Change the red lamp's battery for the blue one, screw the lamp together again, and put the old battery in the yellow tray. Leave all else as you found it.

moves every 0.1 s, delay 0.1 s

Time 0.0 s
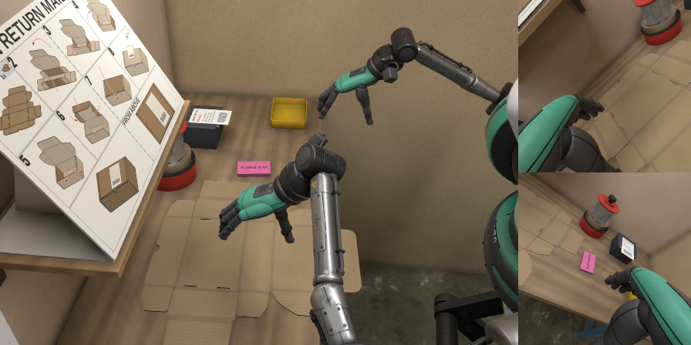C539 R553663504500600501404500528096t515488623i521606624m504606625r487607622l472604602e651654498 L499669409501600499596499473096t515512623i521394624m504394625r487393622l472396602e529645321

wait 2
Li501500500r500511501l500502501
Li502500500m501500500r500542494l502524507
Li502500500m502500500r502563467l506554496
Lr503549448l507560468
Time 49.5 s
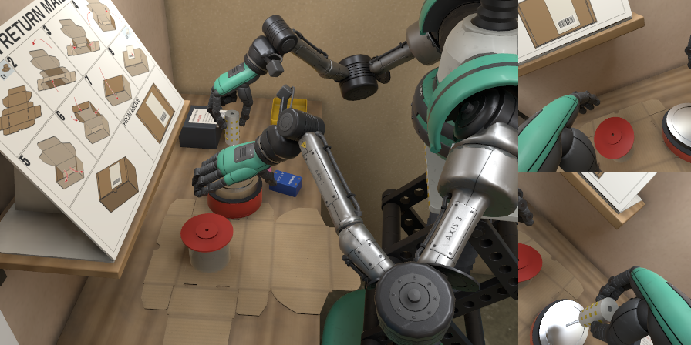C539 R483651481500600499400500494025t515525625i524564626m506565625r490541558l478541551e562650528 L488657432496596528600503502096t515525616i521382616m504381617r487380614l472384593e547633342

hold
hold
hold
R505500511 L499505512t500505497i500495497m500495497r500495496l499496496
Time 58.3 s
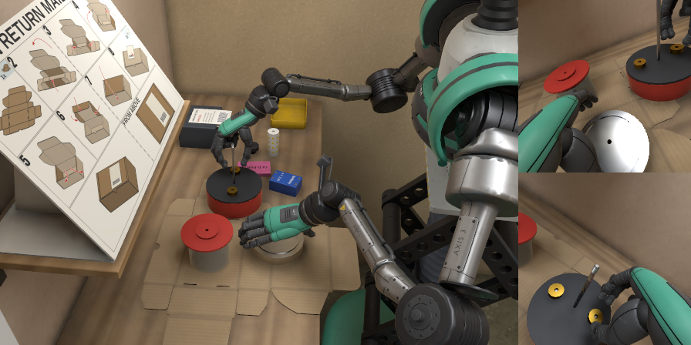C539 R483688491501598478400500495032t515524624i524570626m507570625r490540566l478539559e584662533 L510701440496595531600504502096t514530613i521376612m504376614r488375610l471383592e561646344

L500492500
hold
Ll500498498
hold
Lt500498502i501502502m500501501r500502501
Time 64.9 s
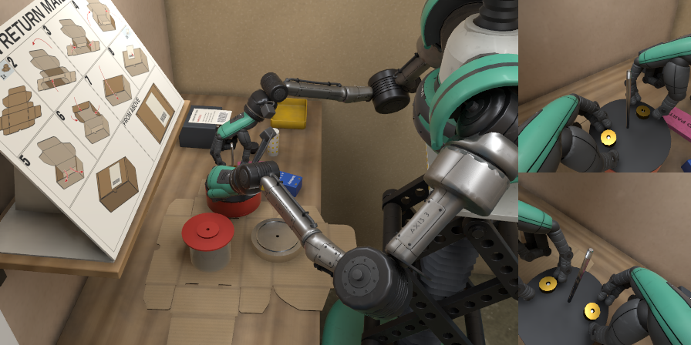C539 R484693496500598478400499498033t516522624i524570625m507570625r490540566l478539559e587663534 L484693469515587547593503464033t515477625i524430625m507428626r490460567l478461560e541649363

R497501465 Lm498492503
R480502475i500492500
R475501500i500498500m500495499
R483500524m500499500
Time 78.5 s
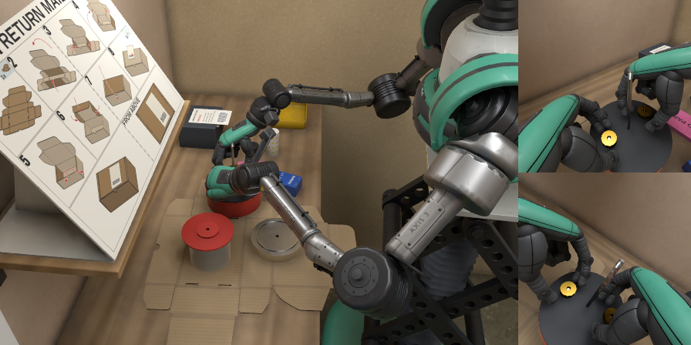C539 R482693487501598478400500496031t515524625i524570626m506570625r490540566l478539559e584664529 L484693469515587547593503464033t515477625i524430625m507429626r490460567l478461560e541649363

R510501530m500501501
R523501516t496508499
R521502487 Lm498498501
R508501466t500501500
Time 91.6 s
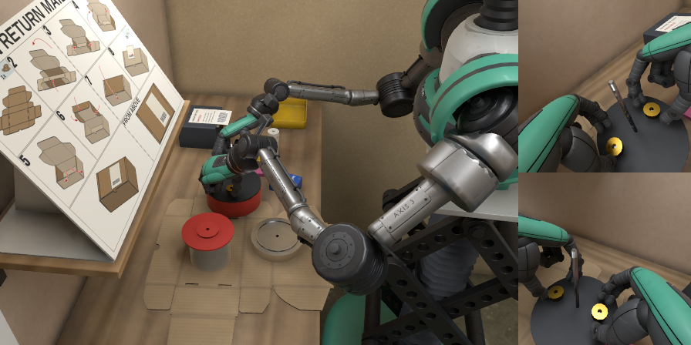C539 R483693492498588452400497499032t515523625i524570626m506570625r490540566l478539559e590665532 L480693472508598520594500465038t508483624i524430625m507430625r490460567l478461560e533647373

L521502493t507493500e508501484
L505502470t502498500
L486502468
Rm497514504 L474502487t499501500
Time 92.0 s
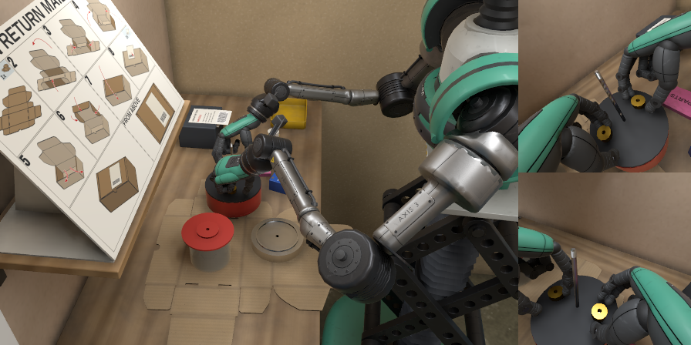C539 R483693492498587451400497499032t515523625i524570626m507571625r490540566l478539559e590665532 L486693468507597522593501464035t516476624i524425626m507426626r490460567l478461560e535647370

L476501511
L491500530i500501500
L509501529
L524501515t506495500
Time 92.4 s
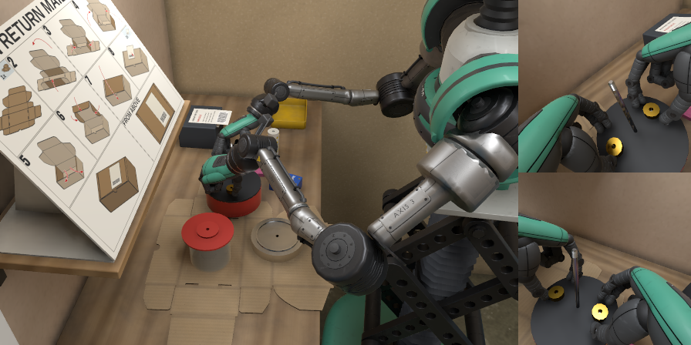C539 R483693492498588452400497499032t515523625i524570626m506571625r490540566l478539559e590665532 L480693472508597521594500465039t509483624i523430626m507430625r490460567l478461560e533647373

L521502492t505493500
L505502470t501498500e508493470
Rm498514505 L486502469
Rm499514505 L474502488
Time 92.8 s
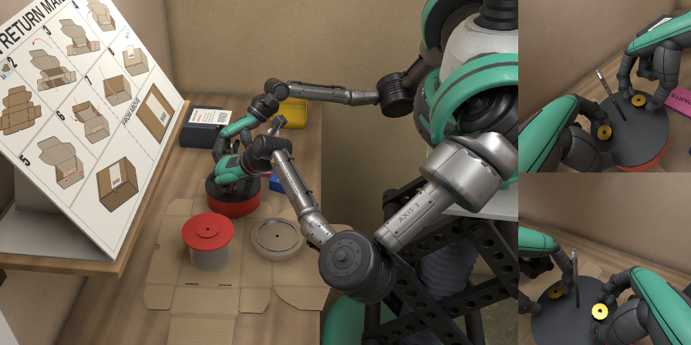C539 R483693492498587451400497499032t515523625i524570626m506571625r490540566l478539559e590665532 L486693467507597521594501465035t515476625i524425626m507427626r490460567l478461560e536647370

L476502512
Rm499514504 L491500530
L507501530
L515501518
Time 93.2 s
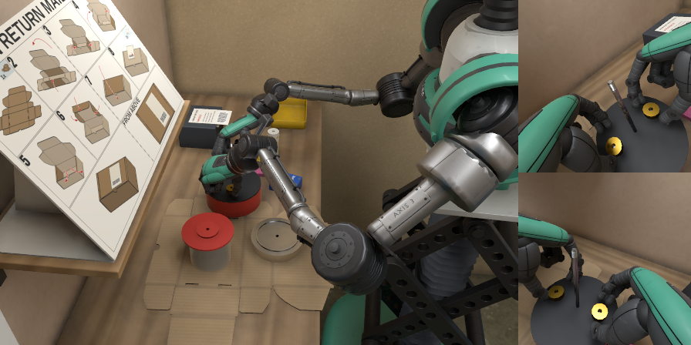C539 R483693492498588452400497499032t515523625i524570626m506571625r490540566l478539559e590665532 L481693472508597521593500464039t510484625i523430626m507430625r490460567l478461560e533646373

L510502500t503494499
L502502486t501499500
L495501484
Rm498513505 L495500490
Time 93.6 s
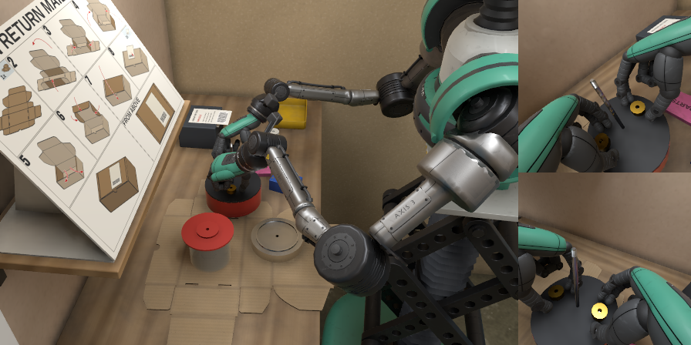C539 R483693492498588452400497499032t515523625i524570626m507571625r490540566l478539559e590665532 L484693471508597521594500465032t515476624i523430626m507430625r490460567l478461560e534648373

L497501498
hold
hold
R501512499504496497500 L498501501500506500500
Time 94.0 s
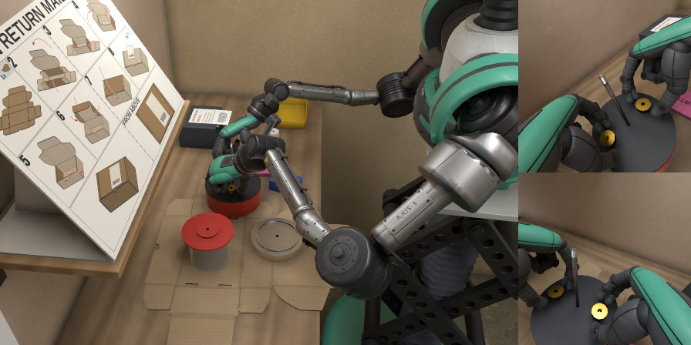C539 R483693492498587452400497499032t515523625i524570626m507571625r490540566l478539559e590665532 L483693470508597521594500465032t515477625i523430626m507430625r490460567l478461560e534647371

R501510498508492498500m497513505 L498500501499512500500
R500509497511490498500m497512504 L497499501498514500500
R500507497511489499500 L498499502499514500500
R500506497511489499500 L498500501500509500500
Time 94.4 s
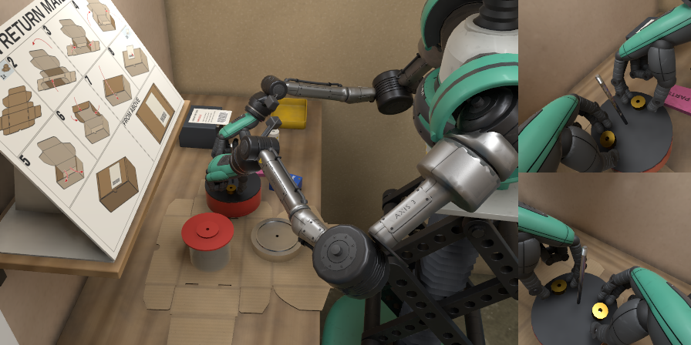C539 R483693492501592462401497489033t515523625i524570626m505571626r490540566l478539559e588664533 L483693470511598518587500451032t515477625i523430626m507430625r490460567l478461560e533645371

R500504497511489500500
R500503497511489500500m499511503
R500502498510490500500 L499500500500500500500
R500502499506494499500m500508502
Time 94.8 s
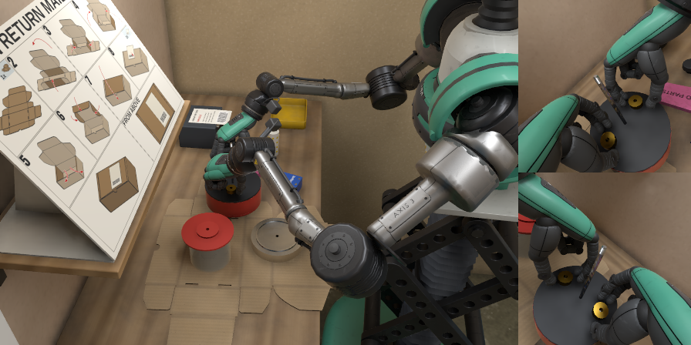C539 R483692492505597477403498474034t515523625i524570626m504575627r490540566l478539559e584661535 L483693470511598518584500446032t515477625i523430626m507430625r490460567l478461560e532644370

R500502499m500505501
Rm501503501
Rm501502501
Rm501500500
Rm502499500
Rm502498499 L501500500
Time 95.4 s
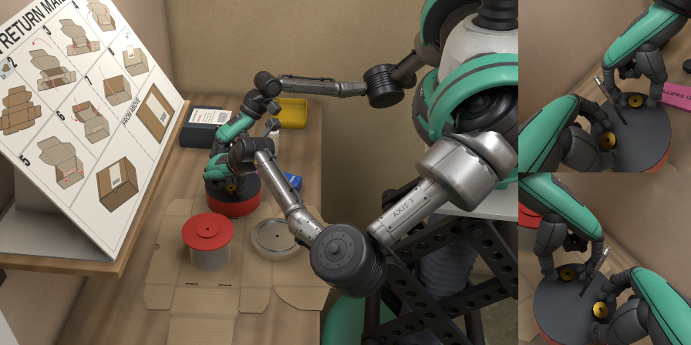C539 R483692492506598480404500471035t515523625i524570626m505576627r490540566l478539559e582660535 L483693470511598518584500446032t515477625i523430626m507430625r490460567l478461560e532644370

Rm502497499 L502500500
Rm501497499 L502500500
Rm500497499
Rm499497499
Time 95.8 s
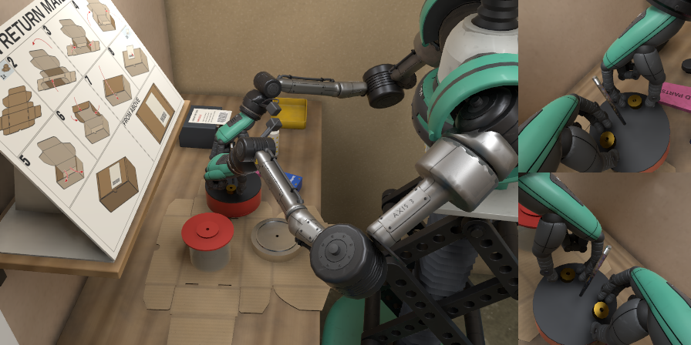C539 R483693492506598480404500471034t515523625i524570626m507573626r490540566l478539559e582660535 L483693470511598518584500446032t515477625i523430626m507430625r490460567l478461560e533644370

hold
R499500500t500506500i500494500m499494500 L500500499t500494500i500506500m500505500
R498499499
R498499499500501500500t500506500i500494500m500495500 L500499499t500494500i500506500m500505500
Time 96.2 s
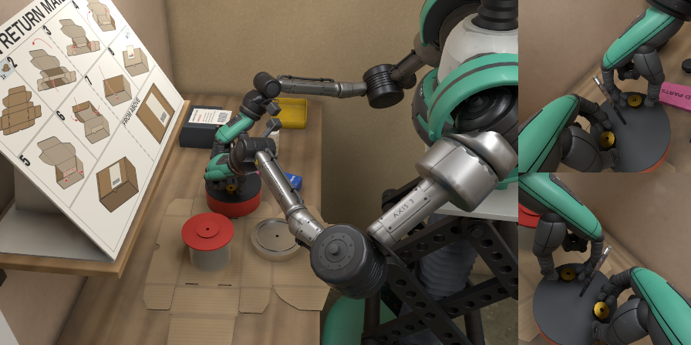C539 R483693492506598480404500470026t515526625i524567626m506568625r490540566l478539559e582660535 L483693470511598518584500446026t515474625i523433626m507433625r490460567l478461560e533644370

Ri500494500m500495500 L500499499t500495500i500506500m500505500
Rt500501499i500494500m500495500 Lt500495500i500506500m500505500
Rm500495500 Lt500498499i500502499m500501499
Ri500499499m500495500 Lt500494498i500503499m499502499r500500499l500500499
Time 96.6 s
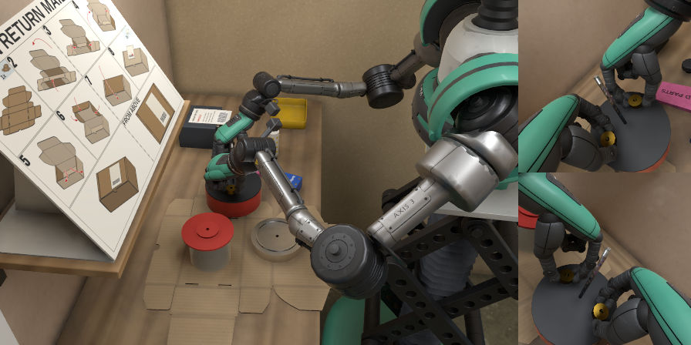C539 R483693492506598480404500471020t515527625i524561626m506562626r490540566l478539559e582660535 L483693470511598518584500446019t516471625i524438626m507436626r490460567l478461560e533644369

Rm500494500 Lt500489497i499504498m499504498r500500497l500500497
Rt500504499i499496499m500499499 Lt501487496i499506498m500506498l501500497
Rt501508498i499494499m500498498r500500499l501500499 Lr500500497
R501497499t501510498i499493499m500497498r500500497l501500497 L500497500m500506498r500500497l501499498e497496499
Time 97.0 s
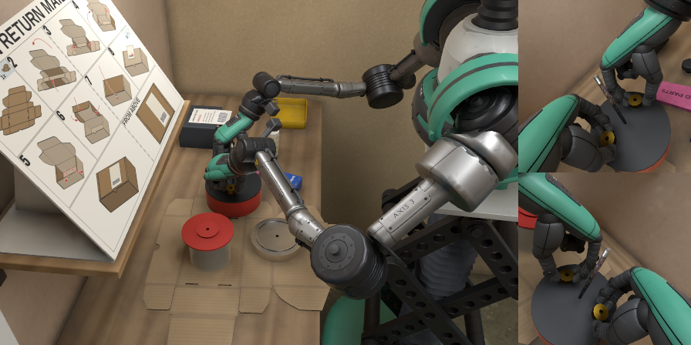C539 R483693492506598480404500471018t515527624i524561626m506560626r490540566l478539559e581660535 L483693470512598518584500446017t516469624i524439625m506436625r490460564l479461557e533644369

R501491500 L500490500i499506498r500500497l501499498
R500488500m500496498r500500497l501500497 L500487500r500500497l500500498
R500491500r500500497 Lr500500497l500500498
Rt501510498r500500497l500500498
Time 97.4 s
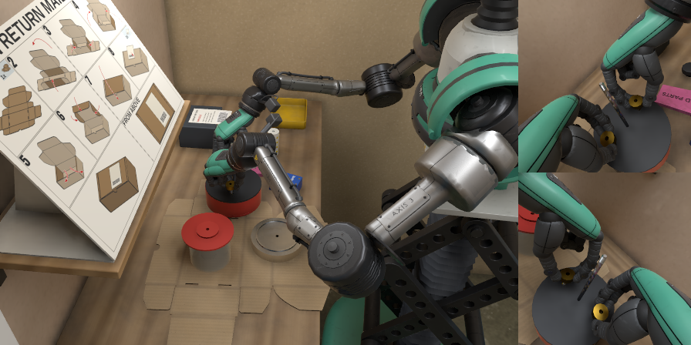C539 R483690491506598480404500471017t515527624i524560626m506559625r490540563l479539556e581660535 L483689470511598518584500446017t516469624i524439625m506436625r490460560l479460555e532643369

Rr500500497l500500498 Lt500488497r500499497l500499498
Rr500500497l500500498
Rt501511498i498494498l500501498
Rr500501498 Lr500499499l500499498
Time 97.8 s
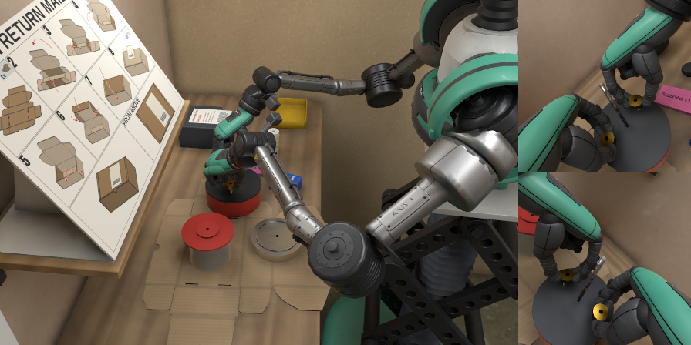C539 R483689491506598480404500471017t515527624i524560626m506559625r491540559l479539553e581660535 L483689470511598518584500446017t515469624i524439625m506436625r490459557l478459552e532642369

R501499500t502511497i499493497l500501499
Rr499501498l500501499
Rt502512497 Lt501488497r499498499
Rr500501499l500501499
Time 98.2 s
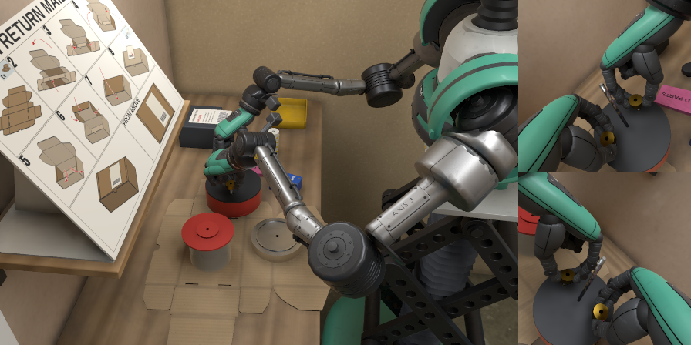C539 R483689491506598480404500471017t515528624i525559625m506559625r490541557l478541552e581660535 L483689470511598518584500446017t515469624i524439625m506436625r490458556l478458551e532642369

Rm499496498r500502499
R500499501i498493498 L500498500
R498494503t502512497m500495498 L497492499
R495490507 L493485499
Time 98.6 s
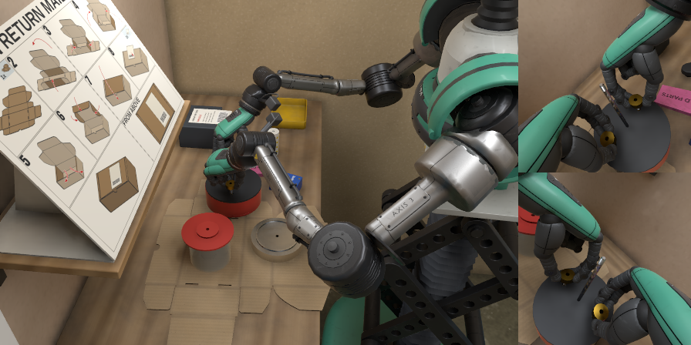C539 R483689492506598480404500471016t515528624i525560626m506559625r490543556l478542551e581660535 L483689470512598518584500446017t515469624i524439625m506436625r490457556l478458550e532642369

R487498517 L480485497500501500500
R480512526500501500500 L466492495
R476525531 L458507494500501500500
R475532531500501501500 L457520494500501500500
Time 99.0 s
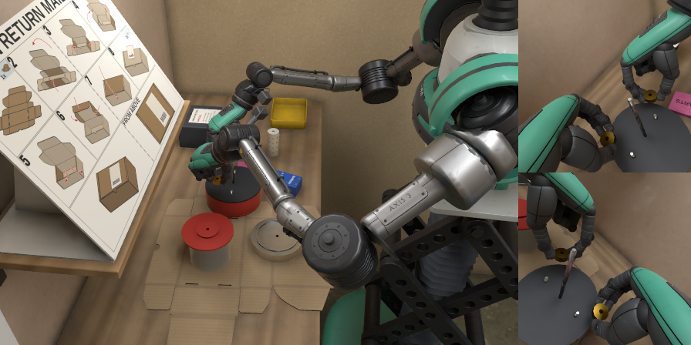C539 R477690500506598480404500472017t515528624i524560626m506559625r490543556l478542551e578657536 L473685469512598518584500445017t515469624i524439625m506436625r490457556l478458550e529640371

R480535526 L465532495
R487533518 L475537496500501501500
R494526509 L487538497
R498519503 L494533498
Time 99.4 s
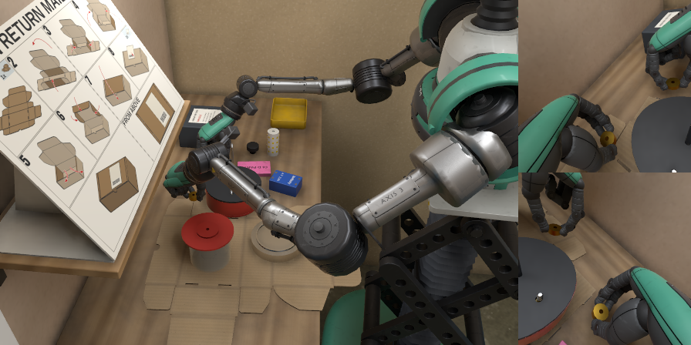C539 R470704509506598480404500472017t515528624i524560626m506559625r490543556l478542551e574656535 L460698467513598517582499443017t515469624i524439625m506436625r490457556l478458550e527641378

R500511500 L499526499
L500518500
Rt500513497m500497500 L500510499
hold
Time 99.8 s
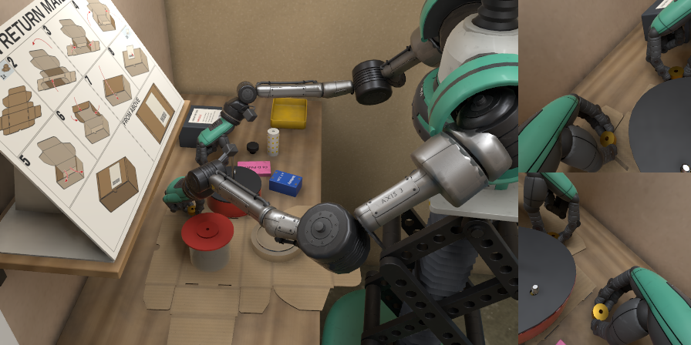C539 R470707509505598480404499472016t516528624i524560626m506558624r490543556l478542551e573656533 L460707467512598517582500443017t515469625i524439625m506437625r490457556l478458550e528644382

hold
R501502500t500507499i499496499m500498500 L500502500t501493498i499503499m500503499
Rt501501500i500499500m500499500 L500501500t500499500i500501500m500501500
Rt501499500i500501500m500501500 Lt500501500i500499500m500499500
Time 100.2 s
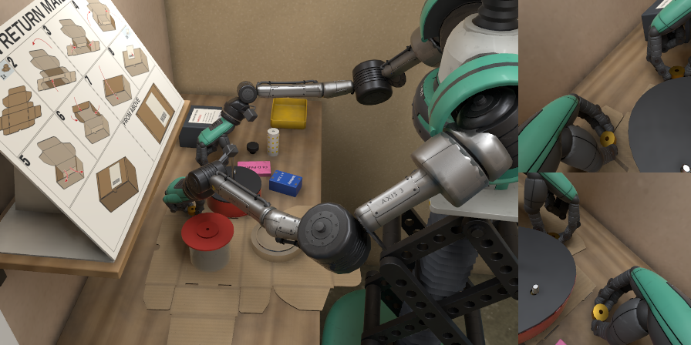C539 R470707509505598480404499472017t515527625i524560626m506558625r490543556l478542551e573656533 L459707467512598517583500444017t516470625i524439625m506437625r490457556l478458550e528644382

R501501500t501499500i500502500m500502500 Lt500501500i500498500m500498500
Rt500499500i500503500m500503500 L500500499t500502500i500498500m500497500
R501498500t500498500i500503500m500504500 L500498499t500502500i500497500m500497500
R501489500500502500500t500493499i500510499m500512500r500499502l500499501 L500489500501500500500t500507500i500492500m500491501r500501502l500501501e497494495
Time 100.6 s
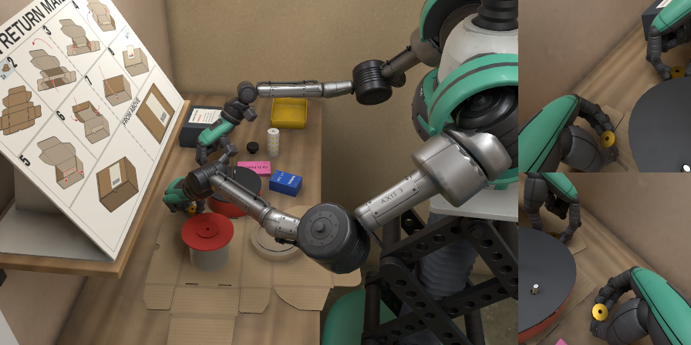C539 R470707509505598480404499472021t516525625i525562626m506560624r490543556l478542551e574656533 L459707467512598517583500444022t516472625i524436625m506435625r490457556l478458550e528644382

R502479500500504500500t500488499i499514499m500517500r500498506l501498505 L501479500504500499500t499505499m500493500r500502506l501502505
R510473499499512500500t500489500i499514500m500515501r500499505l500499504 L505474497512499497500m500497500r500501504l500502504
R521472497499520500500t499495500l500499503 L510476495520497495500r501503504l501501506
R533473494499526500500r500500502l500500502 L515475493525496495500r501502504
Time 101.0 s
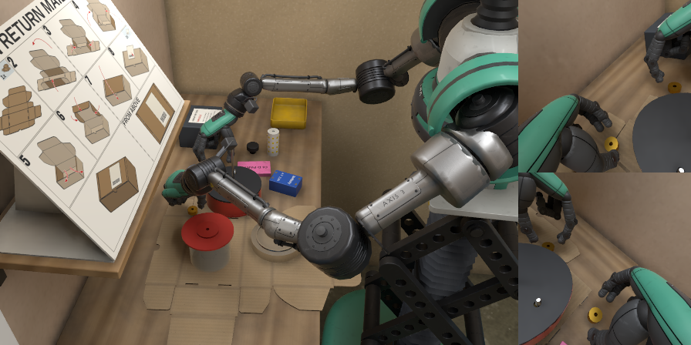C539 R472699509503598479401499484049t515514624i524577625m506578625r490541561l478540555e576657535 L461699467514595528583504445034t515477624i524429625m506428625r490459560l478460555e528642377

R540473494498528500500t500501500r500500502 L520473493527496494500l501501504
R545476494498529500500r500500502l501500502 L523474493528496494500r500500502l500500502
R547477494498529500500r500500502 L525475494528496494500r499500502l500500501
R546478494499528499500r500500502l500500502 L526476495528496494500r499499501
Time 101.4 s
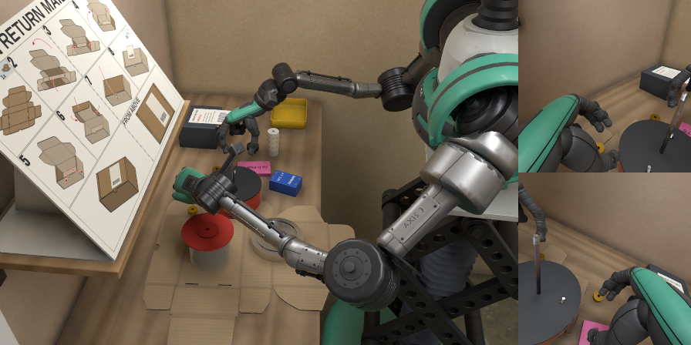C539 R488689507493597478403498524050t515514624i524579626m506579625r490541563l479540557e592663537 L469688465519576562587515454034t515477624i524429625m506428625r491461564l479461559e537646364

R542479495499526499500 L526477497528496493500r500499501
R533483496499522499500r500499501 L526479499528496493500
R524488497499516499500r500499501 L524481502527496494500
R513494498500509499500l501499501 L519486506525496494500
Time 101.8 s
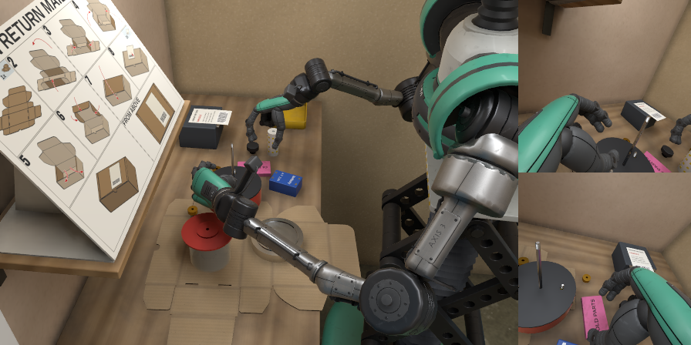C539 R504681505486597480417499555050t515514624i524579626m506579625r490541565l478540559e604668532 L479677465520545587592522467034t515477624i524429625m506428625r490460566l479461559e550652357

L513491509522496495500
L506496512516497496500
L501499514509499498500
R500500500 L500500510504500499500
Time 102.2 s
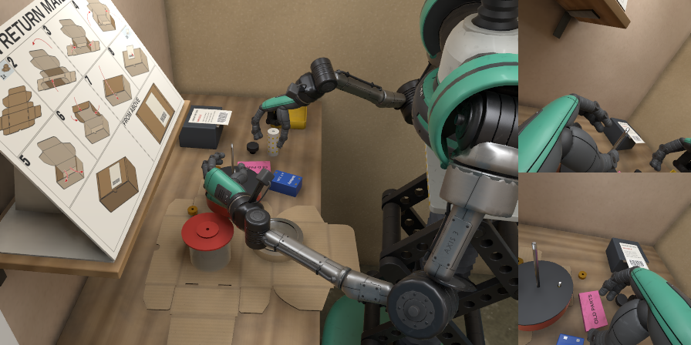C539 R506680504485597481420499559050t515514624i524579626m506579625r490540566l479539560e605669530 L484673469518520596595524478034t515477624i524429625m506428625r490460566l479461559e564664366

L500500504
hold
hold
hold
hold
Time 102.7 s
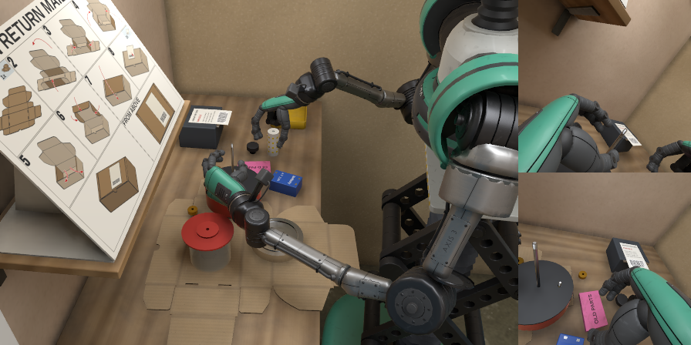C539 R506680504485597481419500559050t515514624i524579626m506579625r490540566l479539560e605669530 L484673471518517597595523478034t515477624i524429625m506428625r490460566l479461559e564666369

L500499501
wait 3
Lt504498501i500496500m500499500
Lt527486498i501477499m500487503r500501505l500500501
Lt547466486i502454492m500461502r498491535l499500516
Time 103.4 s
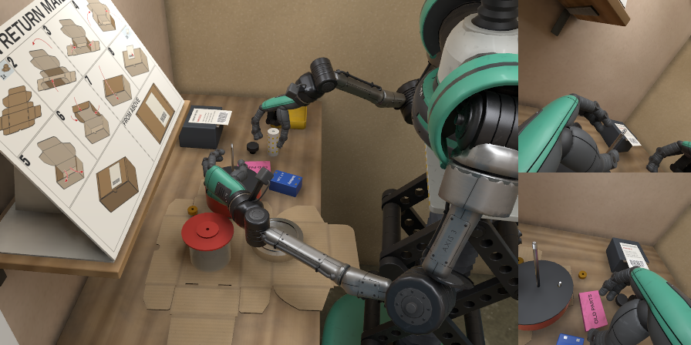C539 R506680504485597481419500559050t515514624i524579626m506579625r490540566l479539560e605669530 L484673471518517597595523478034t516477624i524428625m506428625r490460566l479461559e564666369

Lt546448469i502445481m499442492r494449554l492479540
Lt520440458i501459478m498441479r493405530l483435535
Lt495451462i500478483m498465481r495413498l480421507
Lt485473480i500491491m499485489l489447488
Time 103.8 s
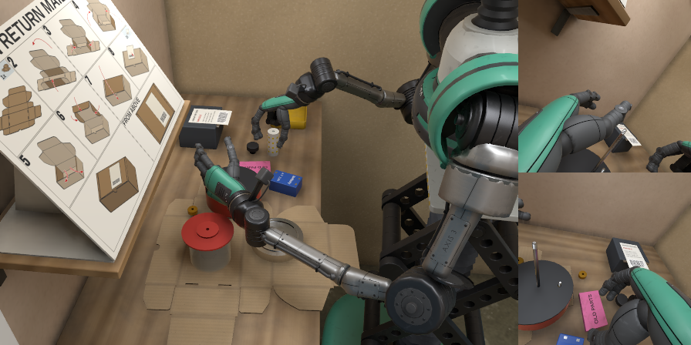C539 R506680504485597481419500559050t515514624i524579626m506579625r490540566l479539560e605669530 L484673471518517597595523478042t572424595i526369609m506367619r484408622l471436602e564666369

Lt492493496i500503503m500498498l498482490
Lt497504507i498544519m500520511r501508505l500499499
Lt497517517i495586501m500575514r503554517l502520511
Lt487526521i495583462m501601475r506594489l512563506
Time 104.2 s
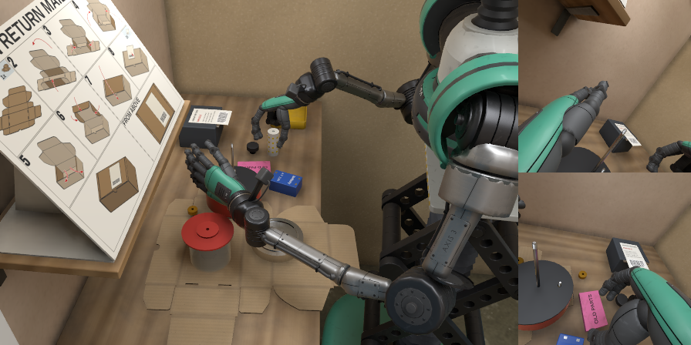C539 R506680504485597481419500559050t515514624i524579626m506579625r490540566l479539560e605669530 L484673471518517597595523478018t559400578i526375612m505359613r483364606l460383591e564666369

Lt479527517i497546447m501575442r506582449l517576472
Lt481519509i499511466m501528446r504541444l512551452
Lt488508504l507514461
Lt497504501i500500494m500500493r500500492l503500488
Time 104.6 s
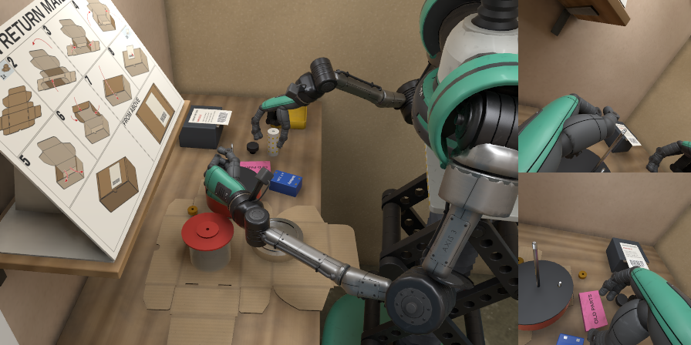C539 R506680504485597481419500559050t515514624i524579626m506579625r490540566l479539560e605669530 L484673471518517597595523478000t539429600i520458569m506460571r490464571l476464570e564666369

Lt499503501m500500498r500499494l501499496
Lt504514511i500503501m500501503
Lt503519514i500502502m500501504
Lt498520513i500502502
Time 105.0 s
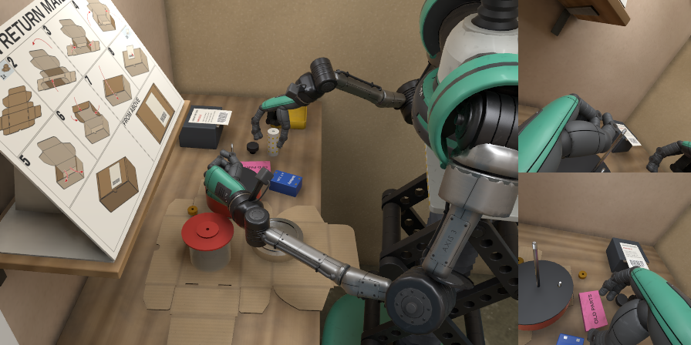C539 R506680504485597481419500559050t515514624i524579626m506579625r490540566l479539560e605669530 L484673471518517597595523478000t536436605i520459564m506460565r490463559l478463555e564666369

Lt493523512i500502502m500502503
Lt491522509
Lt491519506i500502502m500502502
Lt491515503i500502502m500502503
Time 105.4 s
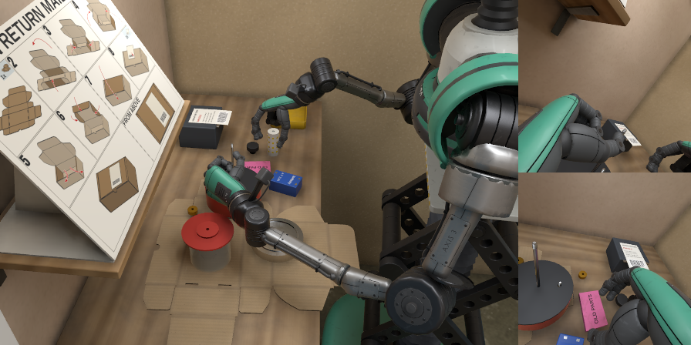C539 R506680504485597481419500559050t515514624i524579626m506579625r490540566l479539560e605669530 L484673471518517597595523478000t531465622i520462568m506463570r490463559l478462555e564666369

Lt491512501i499501503
Lt491510500i499501503
Lt494509500i500501502
Lt496509499i500501501
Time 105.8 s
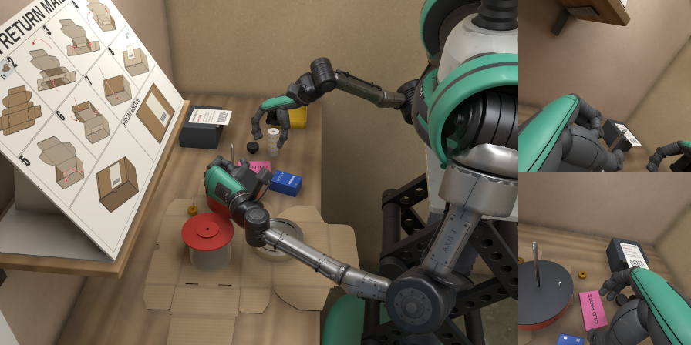C539 R506680504485597481419500559050t515514624i524579626m506579625r490540566l479539560e605669530 L484673471518517597595523478003t520482625i520464571m506465572r490463559l478462555e564666369

Lt498509499
Lt498508499
Rt500499500i500502500m500499500
Rt499494501i498508501m499490497
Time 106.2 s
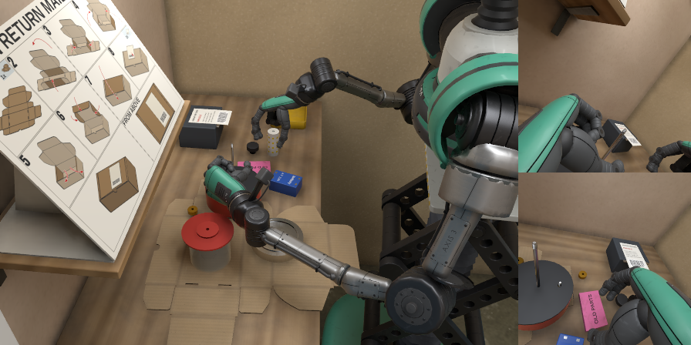C539 R506680504485597481419500559050t515514624i524579626m506579625r490540566l479539560e605669530 L484673471518517597595523478013t516493624i520465572m506465573r491463559l478462555e564666369

Rt499485501i495517501m499472479 Lt500502500
Rt500479499i494521498m500467460
Rt501481498i494516497m500480461
Ri498509498m501494477 Lt500501500
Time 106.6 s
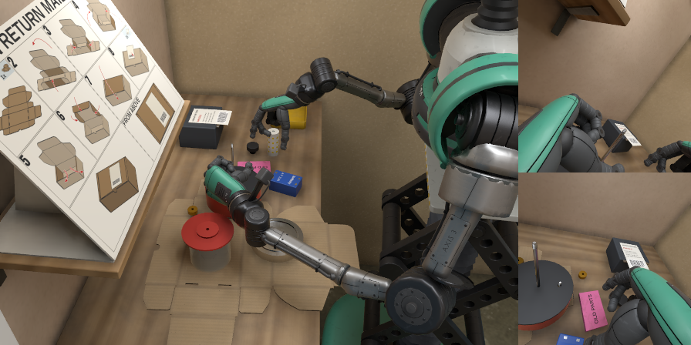C539 R506680504485597481419500559059t514499625i519597626m505550602r490540566l479539560e605669530 L484673471518517597595523478016t515496624i520465572m506465573r491463559l478462555e564666369

Ri498503499m501498492
Rm500499494
hold
Rt500506501i500498500
